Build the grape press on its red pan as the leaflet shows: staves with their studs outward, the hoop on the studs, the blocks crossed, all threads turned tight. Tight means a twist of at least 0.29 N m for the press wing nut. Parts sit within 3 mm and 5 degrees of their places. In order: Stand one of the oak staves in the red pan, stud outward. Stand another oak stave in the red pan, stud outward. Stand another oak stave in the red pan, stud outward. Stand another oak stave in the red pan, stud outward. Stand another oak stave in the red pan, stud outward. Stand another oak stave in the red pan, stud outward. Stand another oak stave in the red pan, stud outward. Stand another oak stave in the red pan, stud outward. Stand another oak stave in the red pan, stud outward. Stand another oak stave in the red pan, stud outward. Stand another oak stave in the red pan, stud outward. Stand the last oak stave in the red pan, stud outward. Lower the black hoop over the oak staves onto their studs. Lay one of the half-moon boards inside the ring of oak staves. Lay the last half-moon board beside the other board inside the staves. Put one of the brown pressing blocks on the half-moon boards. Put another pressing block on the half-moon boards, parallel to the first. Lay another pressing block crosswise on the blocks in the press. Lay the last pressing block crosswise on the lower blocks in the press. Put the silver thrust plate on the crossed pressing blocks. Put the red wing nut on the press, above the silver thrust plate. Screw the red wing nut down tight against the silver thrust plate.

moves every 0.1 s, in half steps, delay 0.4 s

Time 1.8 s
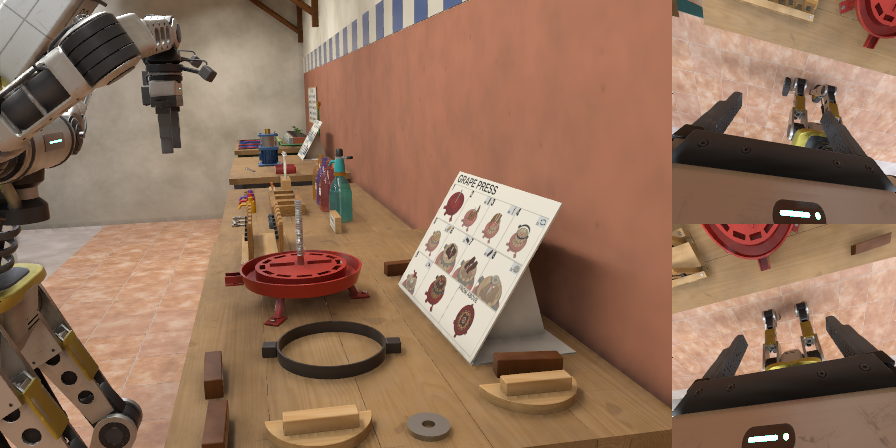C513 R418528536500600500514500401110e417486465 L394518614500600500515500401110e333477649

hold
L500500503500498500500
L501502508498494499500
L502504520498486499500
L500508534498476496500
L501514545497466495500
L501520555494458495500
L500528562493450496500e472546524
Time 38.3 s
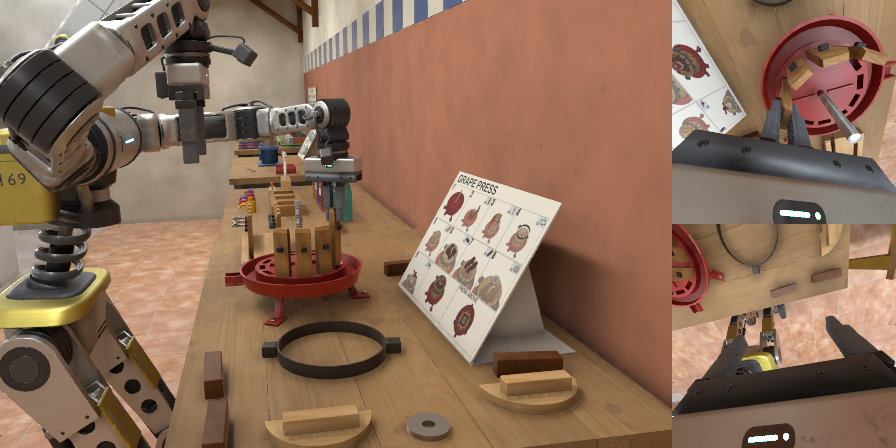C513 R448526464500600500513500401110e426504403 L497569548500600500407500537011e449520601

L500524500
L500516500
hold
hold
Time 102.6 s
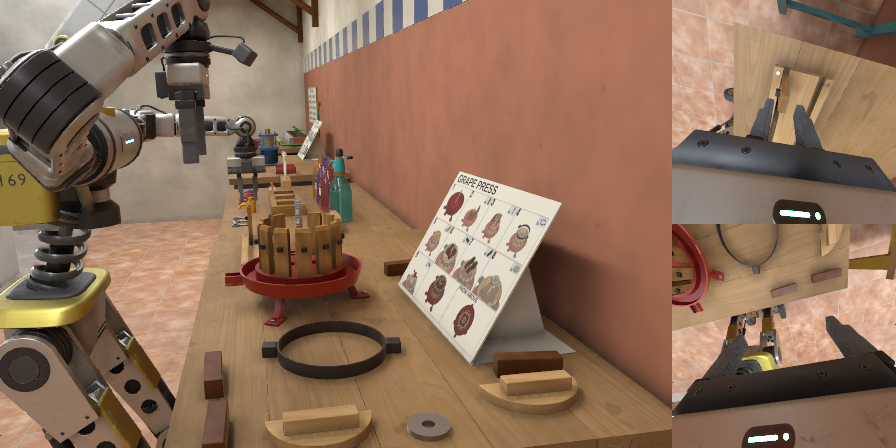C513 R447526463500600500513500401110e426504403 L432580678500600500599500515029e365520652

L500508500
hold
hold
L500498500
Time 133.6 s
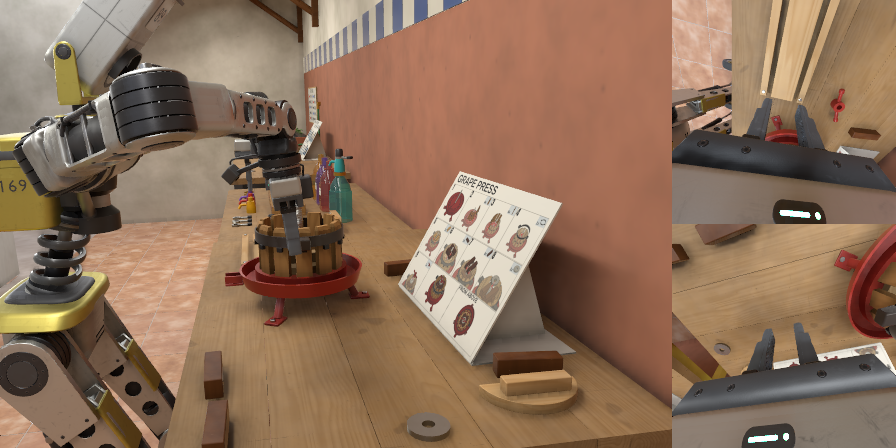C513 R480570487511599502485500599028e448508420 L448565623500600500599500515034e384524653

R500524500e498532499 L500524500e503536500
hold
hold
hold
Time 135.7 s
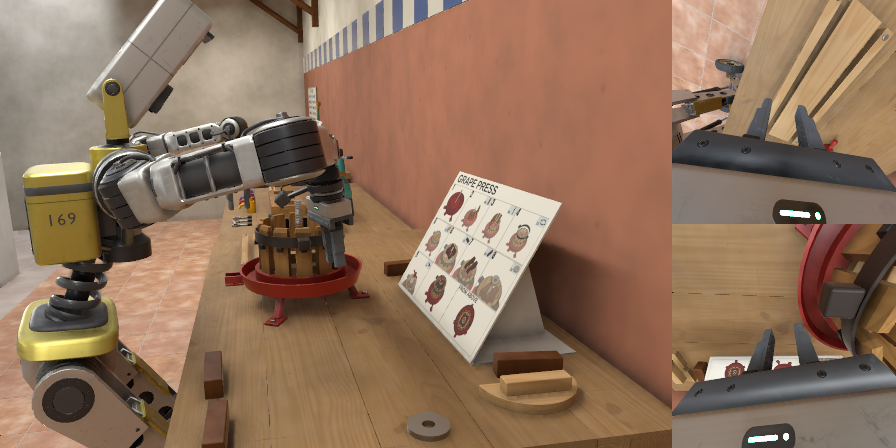C513 R497584520510599504460500592028e484523446 L431579642500600499591500540034e361539654

R509502489
R522504474500502500503
R542506449500506500500
R562508429500508500500
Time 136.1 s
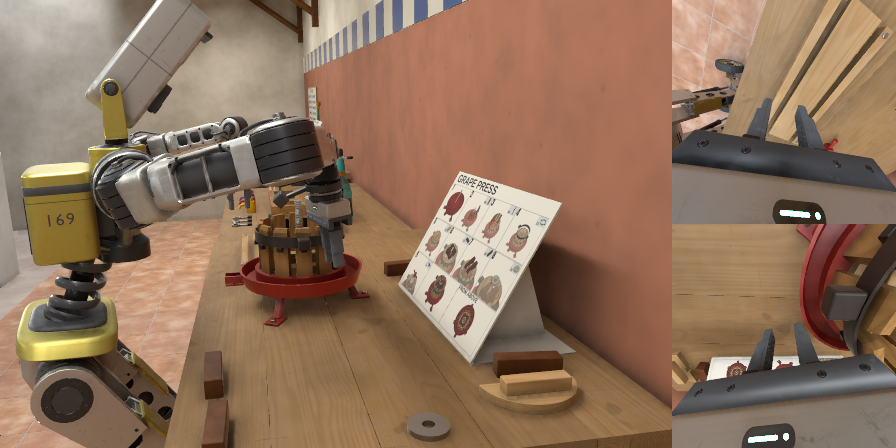C513 R497584519510599504460500592028e483523446 L431579642500600500592500540034e362539654

R574510414500510500500
R581512406500510500503
R585512401500510500500e474516463
R585512401498512499500e479512472
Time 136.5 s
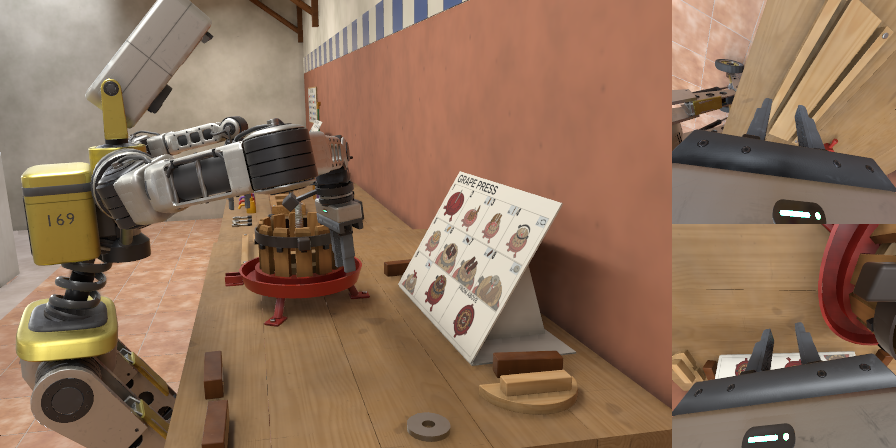C513 R504585511510599504463500593031e481525441 L431579642500600500592500540034e362539654

R585512401498512499500e487508484
R585512401500510500504
R586510403500510500500
R585512401498510499500
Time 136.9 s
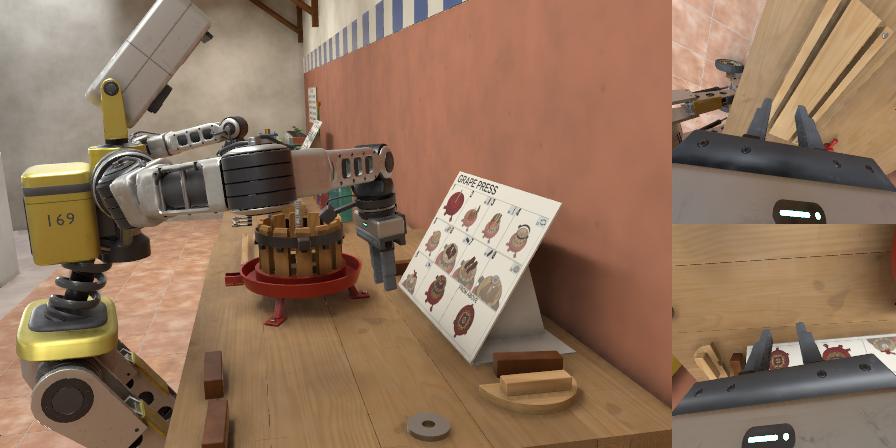C513 R521587491510599504470499595034e475529431 L431579642500600500592500540034e362539654

R585512404498510499500
R584514406498512499503
R575518416500510497500
R564524429500508497500
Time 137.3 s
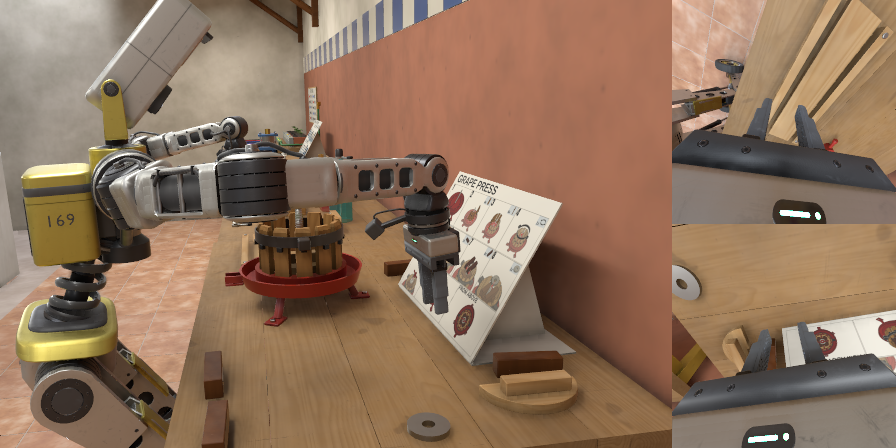C513 R540590470510600503478499597038e474532429 L431579642500600500592500540034e362539654

R551530449498506499500
R535534467498504499500
R521530484
R509522495
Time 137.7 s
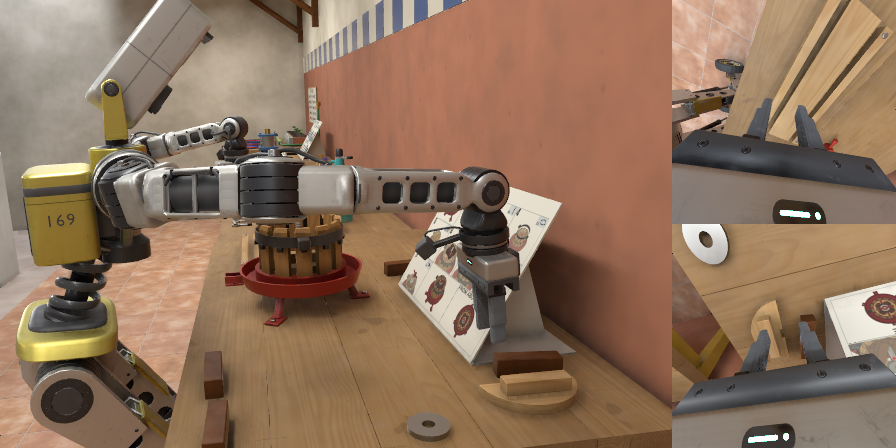C513 R556594450510599502485499599041e479534435 L431579642500600500592500540034e362539654

R504512501
hold
hold
R499510502
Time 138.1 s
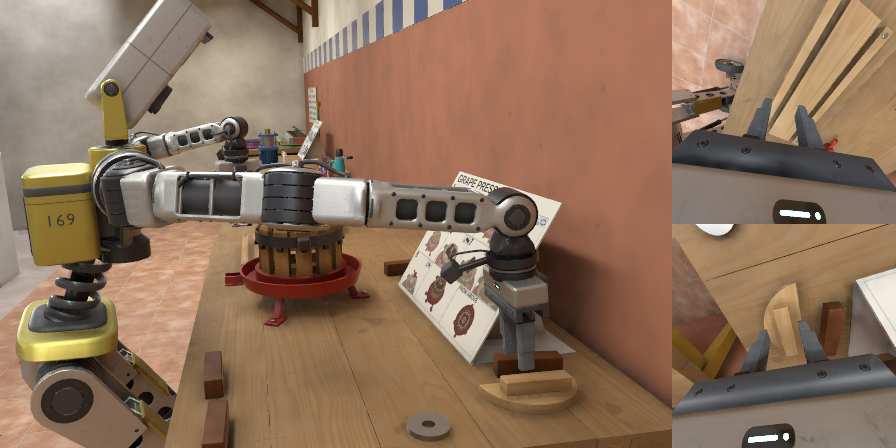C513 R562600443510599501488500599041e485539444 L431579642500600500592500540034e362539654

R500520500
R500528500
R500530500
R499524502
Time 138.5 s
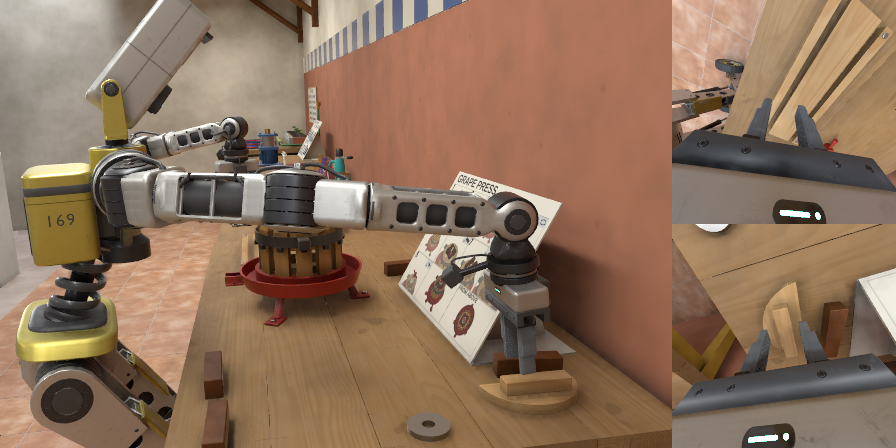C513 R563601443511599501488500599041e485540445 L431579642500600500592500540034e362539654

R499514502500500500460
R502506501
hold
hold
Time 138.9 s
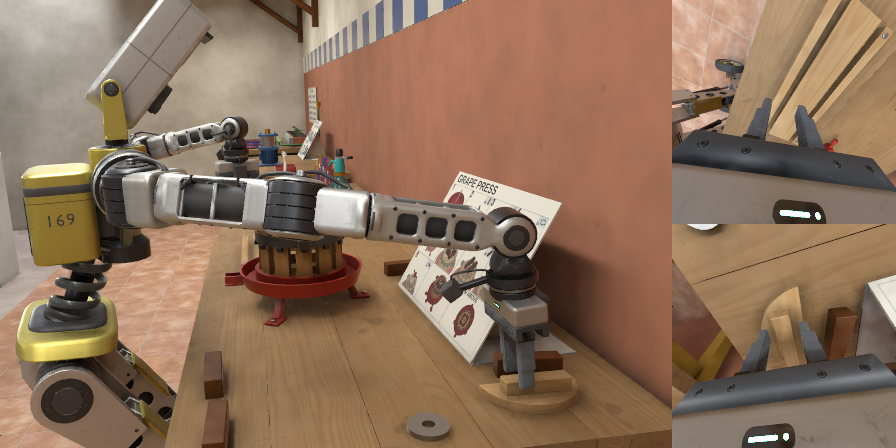C513 R563607443511599501488500599041e485542446 L431579642500600500592500540034e362539654

R500500500
R500488500
R500468500
R497434503500498500500
R494406508500494500500
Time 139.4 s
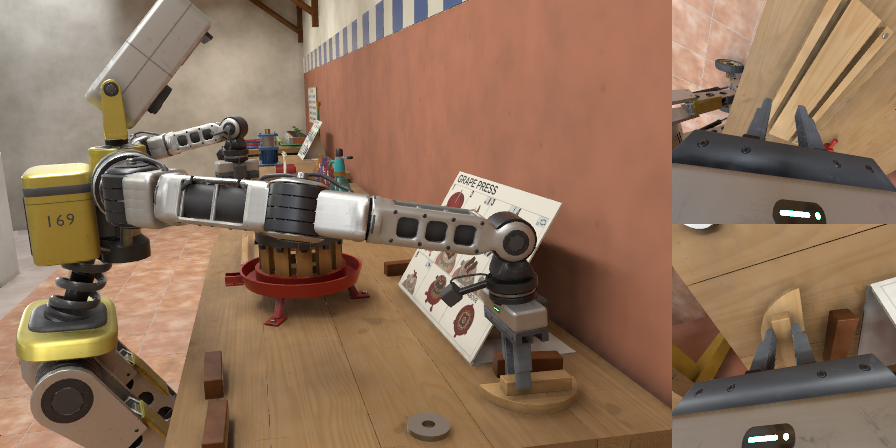C513 R563608443511599501488500599023e486543446 L431579642500600500592500540034e362539654

R487388513500488500500
R481380523500482500500e484442482
R468382536502472501500e477440478
R458388548502462501500e474452475
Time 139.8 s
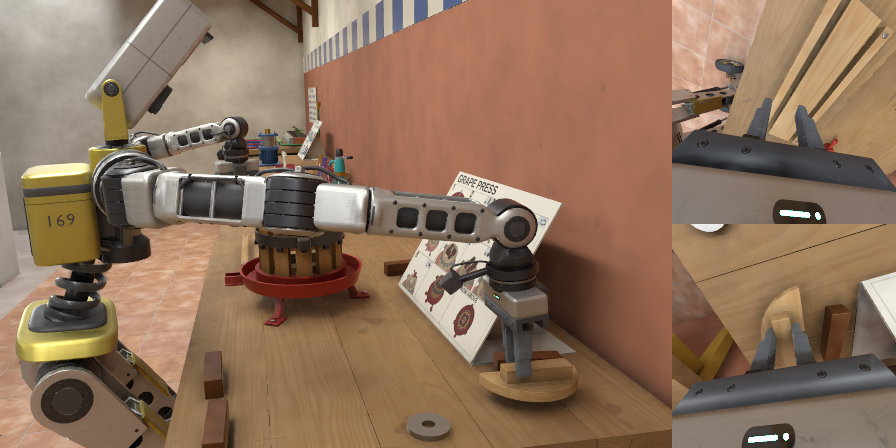C513 R563601444511599501487500599023e485539444 L431579642500600500592500540034e362539654

R447400560500452500500
R440414572499444502500
R429430582499436502500
R423444589502430501500
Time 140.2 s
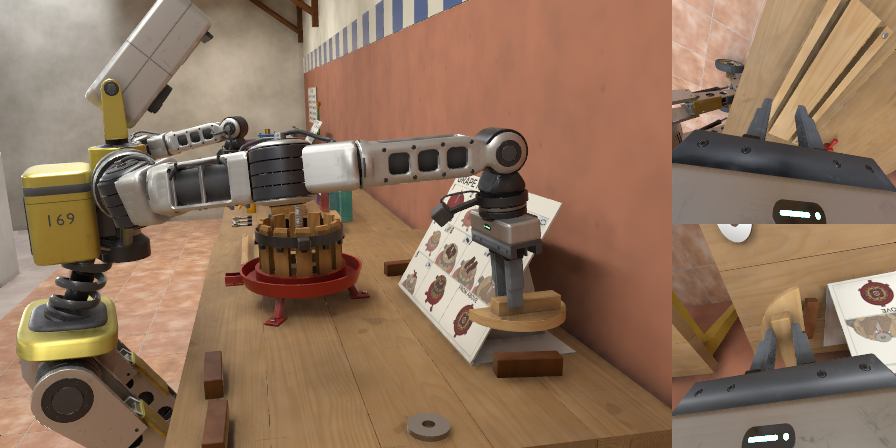C513 R558576449511599503473500596023e481527440 L431579642500600500592500540034e362539654

R420460592502426501500
R419472594500424503500
R421482595500424503500e501488506
R422490597500424503500e504488511
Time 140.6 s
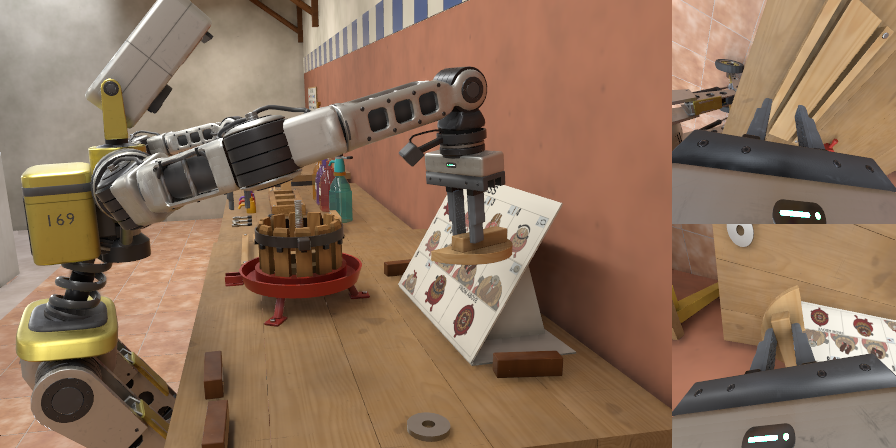C513 R547559461509599505443501582023e476521435 L431579642500600500592500540034e362539654

R427492600502424501500e512486523
R431494604502426501500e519482537
R434492607500426503500
R437492607500424503500
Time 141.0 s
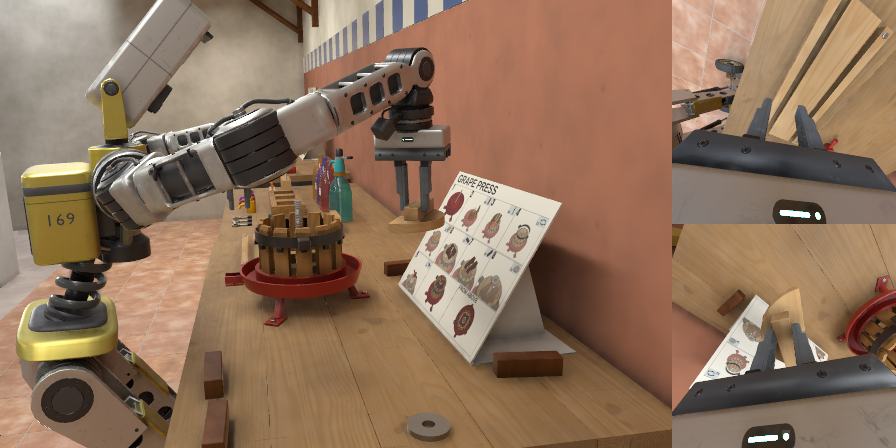C513 R528550483504600509406501533023e474519433 L431579642500600500592500540034e362539654

R442494608502424501500
R444494607502426501500
R446492609502426501500e525478586
R446492609500426503500e520478595
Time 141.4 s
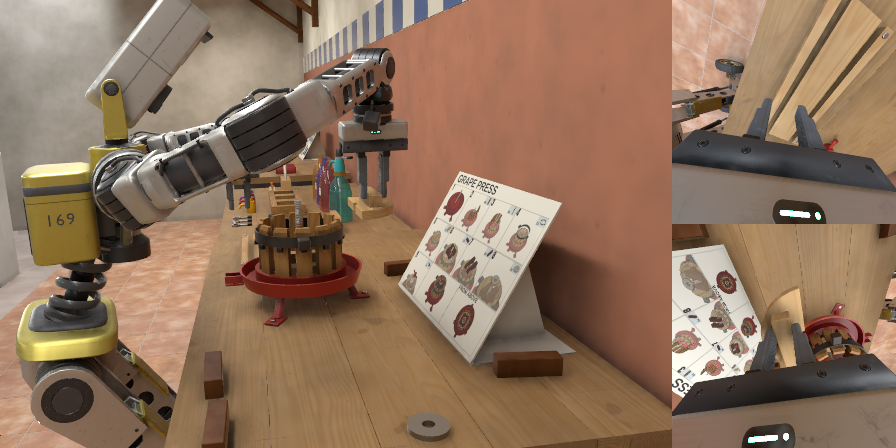C513 R513548504498600509402500479023e478515441 L431579642500600500592500540034e362539654

R449492608502426501500e515484601
R452492608502426501500
R453492607500428500500
R453494604500430500500
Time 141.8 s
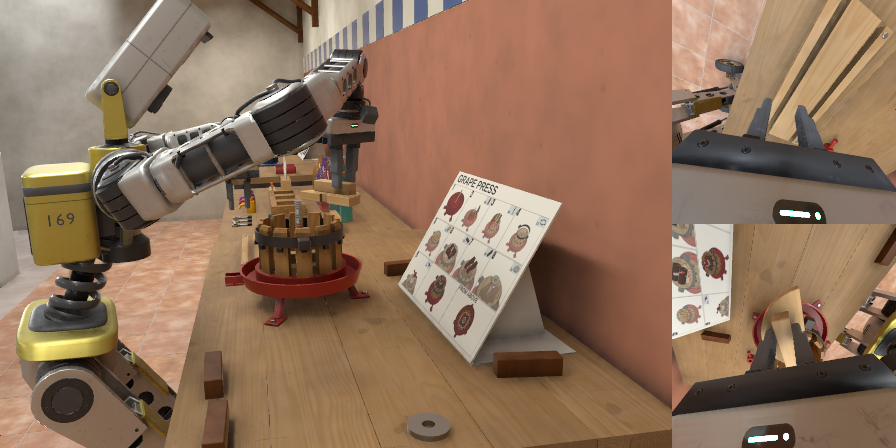C513 R500547527493600507429500429023e484511457 L431579642500600500592500540034e362539654

R460502589500440500500
R468512570502452501500
R482530540503470500500
R493546518501488498500
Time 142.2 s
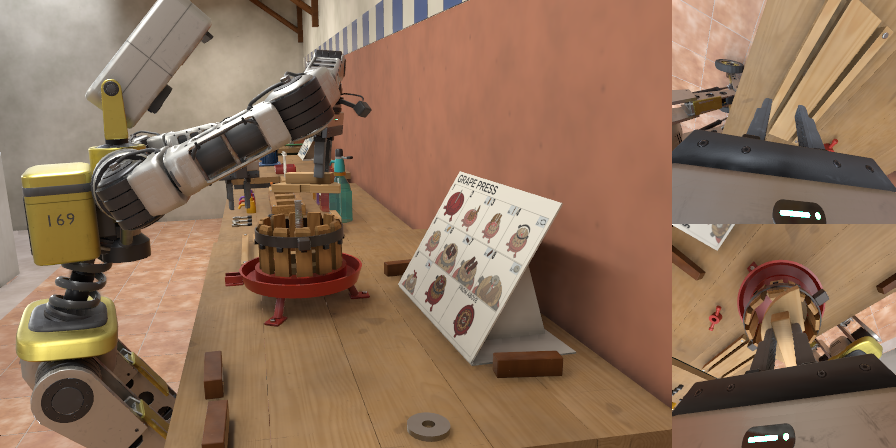C513 R490545551490599501477499403023e486509481 L431579642500600500592500540034e362539654

R497552503500498500500e508518496
R500550500e509516492
R501536498
R500520500
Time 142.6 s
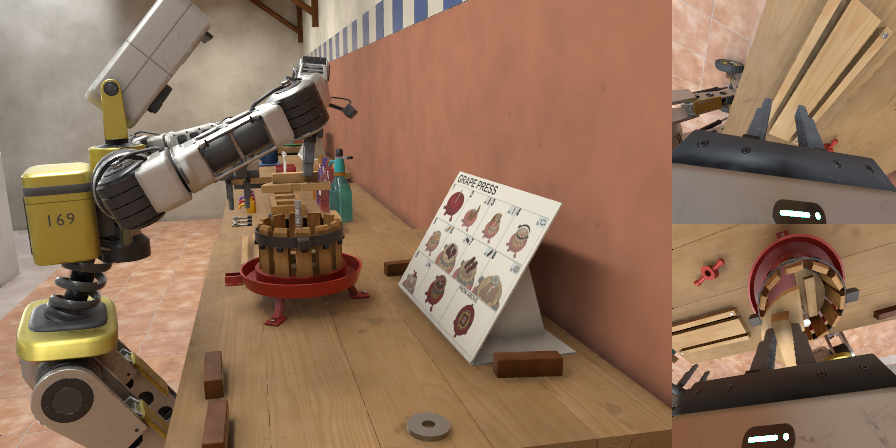C513 R483548566490599498513499401023e484511497 L431579642500600500592500540034e362539654

R500508500
hold
hold
hold
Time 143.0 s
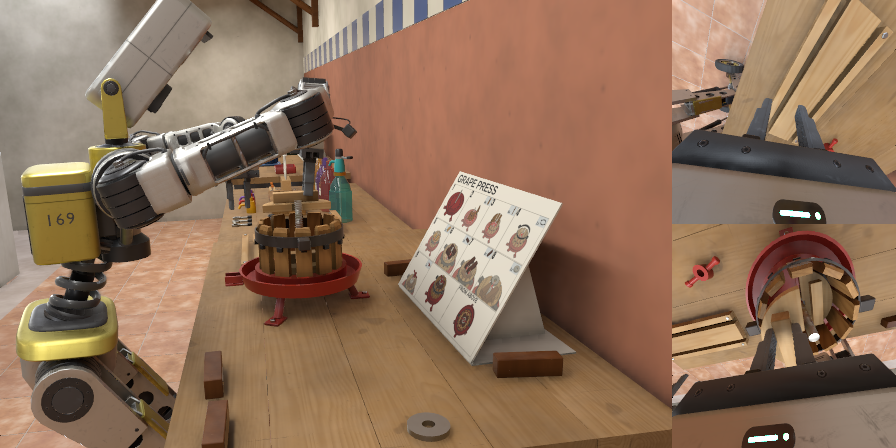C513 R482558566490599498514499401023e486514496 L431579642500600500592500540034e362539654

R501504496502498501500
R504510493
R505520491
R502530494
R500542497
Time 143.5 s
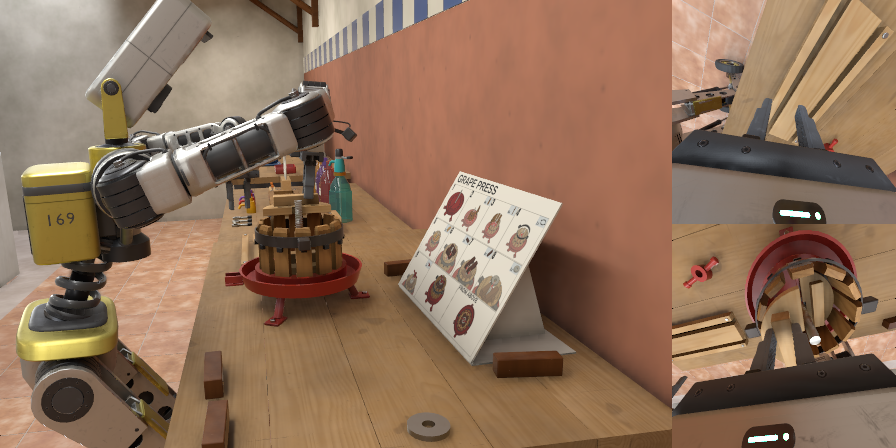C513 R482559566490599498514499401023e486515496 L431579642500600500592500540034e362539654

R498550499
R501552498
R501552498
R500554500
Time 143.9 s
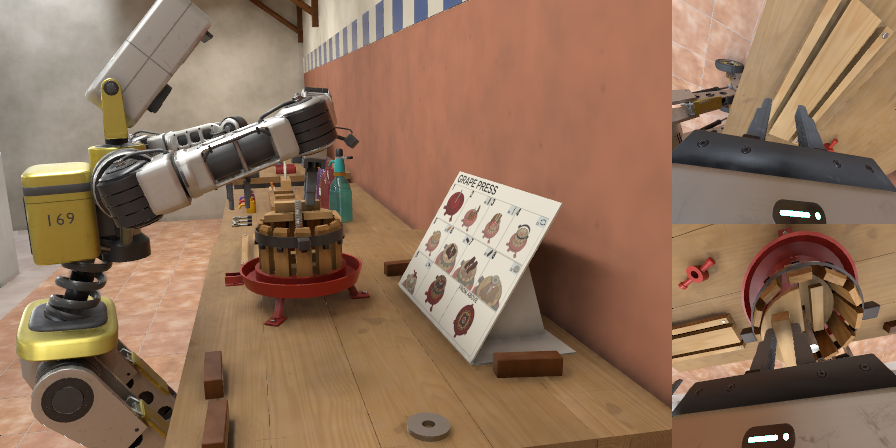C513 R483564565490599499515500401023e487517494 L431579642500600500592500540034e362539654

R499552502
R500546500
R500538500
R500526500
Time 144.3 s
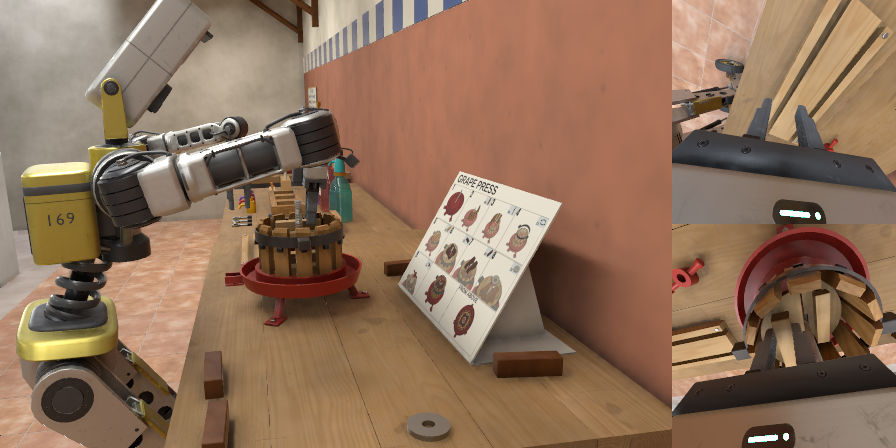C513 R483573565490599498515500401023e489523493 L431579642500600500592500540034e362539654

R500514500
R500506500
hold
hold
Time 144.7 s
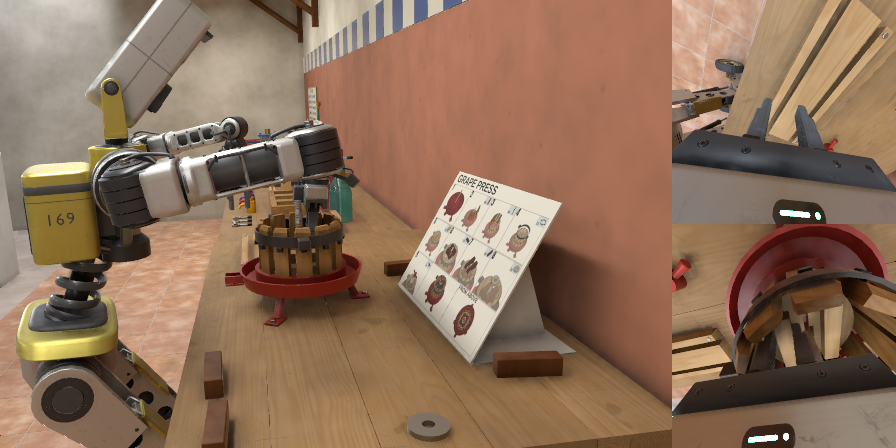C513 R483585565490599499515500401023e490528494 L431579642500600500592500540034e362539654

R500500500500500500510
R500500500500500500505
hold
hold
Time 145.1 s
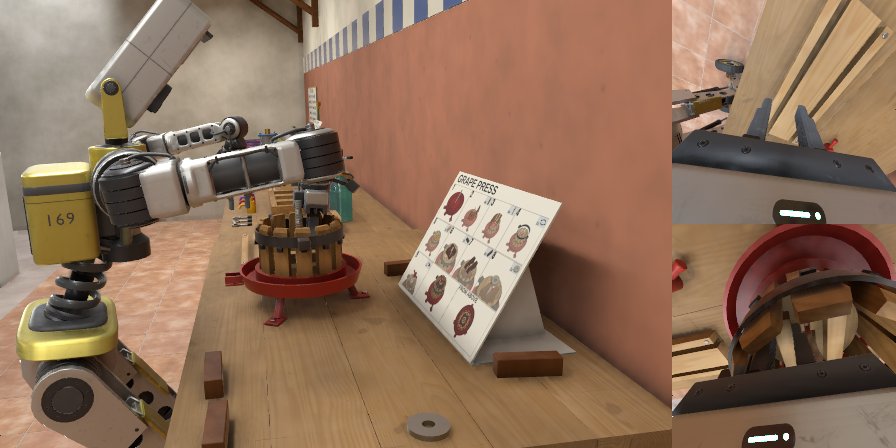C513 R483587565489599499515500401023e490529494 L431579642500600500592500540034e362539654

R500494500 L507500498500498500500
R500482500 L520504491498492499500
R500458500 L542508481494484498503
R500430500e492460501 L568512468493472496500
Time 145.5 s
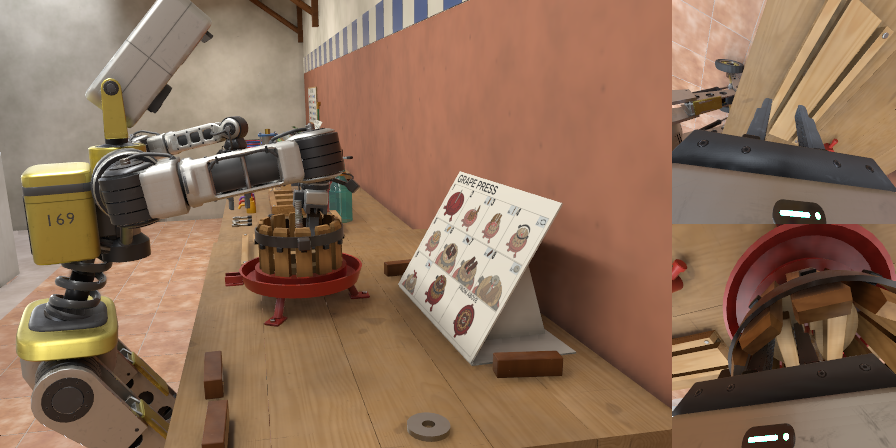C513 R483587565489599499515500401028e491529493 L431579642500600500592500540034e362539654

R500404500e487448500 L593516457491464495500
R501388498e485448503 L609520450489458491500
R504382493e482446500 L618520450491454490500
R507382480 L620520449491454490500
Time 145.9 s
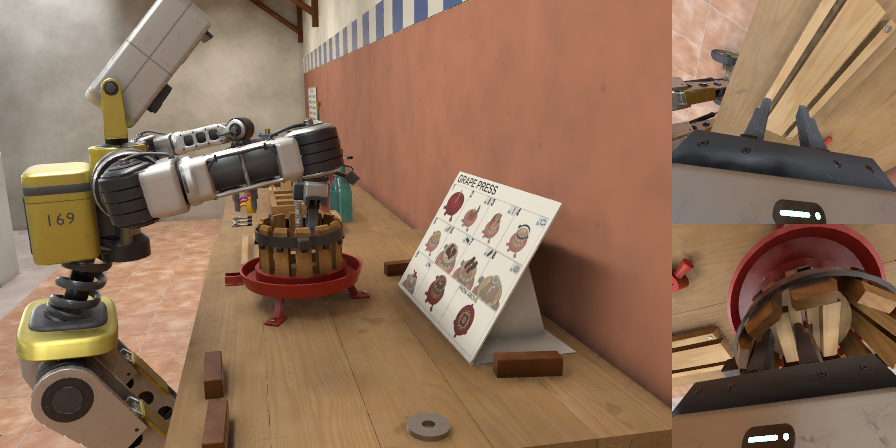C513 R483582565490599499515500401028e490527493 L436580640501600498589500546037e366539655

R515392457 L620520446490454487503
R524410434500500497500e485448446 L620520449493452486500
R533436413501500496500e482446422 L620520449493452486500
R539462397501500496500e486466405 L620520449494454485500
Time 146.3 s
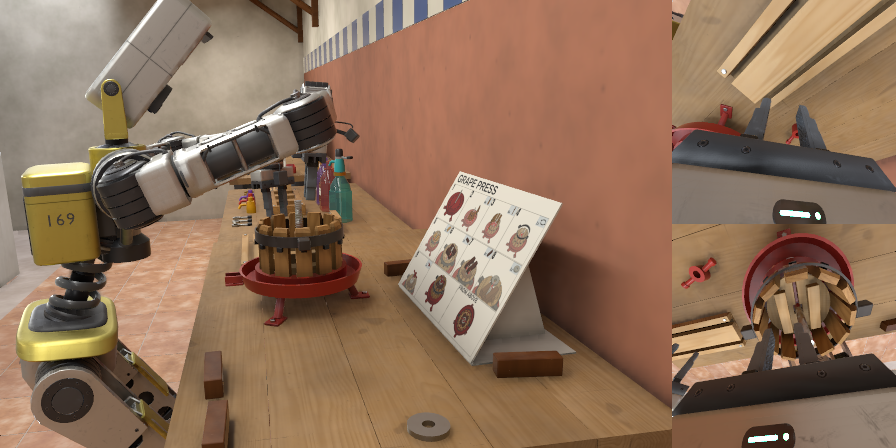C513 R484556564490599499515500401028e487516493 L461584629508599491568501573037e386540655

R539488387500500497500e494496398 L621520452497454485503
R536508384500500497500e496516395 L622518453497454485500
R529518384500500497500e492526394 L622520453498454483500
R515520382498500496500e483530395 L619522454500454484500
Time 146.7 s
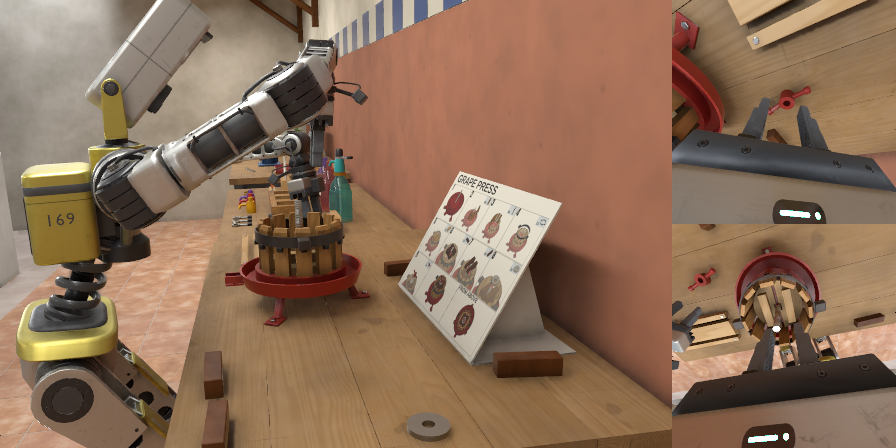C513 R489539548492600500515501401028e483504482 L487589617520597490539501592040e406542649

R500520381498500496500e475536393 L611526457500456484503
R492520381501500496500e465540395 L602530462502460486500
R486522382501500496500e455544398 L580534473503468487500
R482528384500500497500 L551536483502480491500
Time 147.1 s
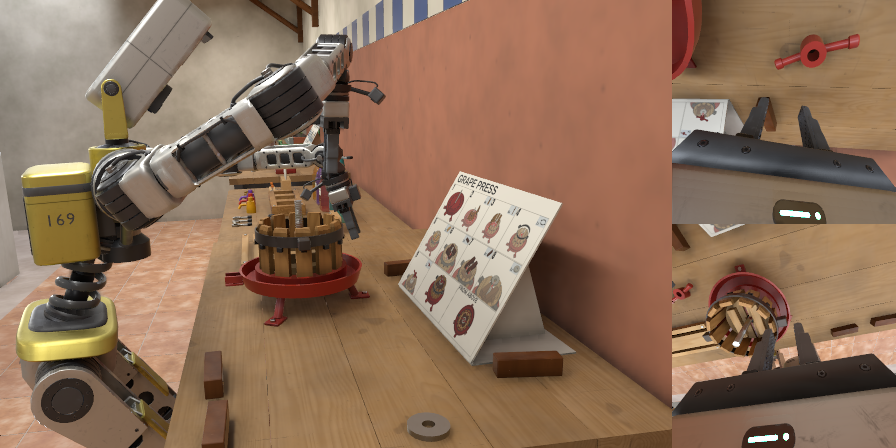C513 R496541523494600500515501401028e482506460 L513593607532595498506500600043e425545636

R482538397500500497500 L526532493502490494500
R485550415 L511524499503496497500
R489554439498500499500 L504514501
R494548464
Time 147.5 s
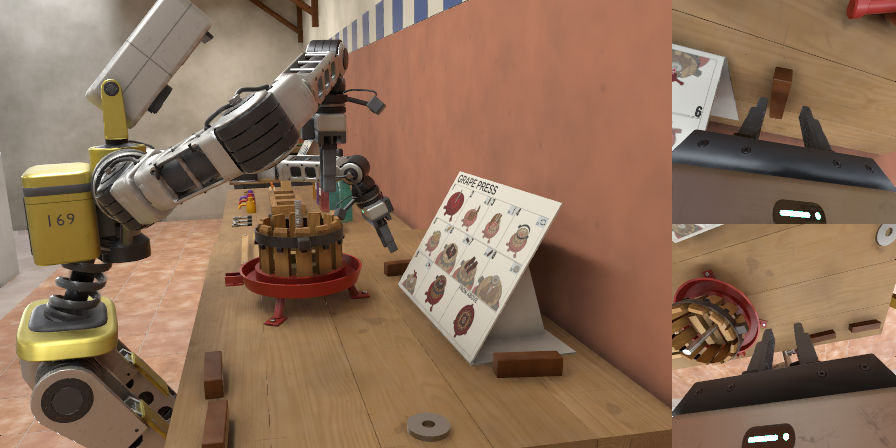C513 R494546497498600501515501401028e474515436 L532600600539592508479500598046e441547617

R497536485
R501524496
R501512498
hold
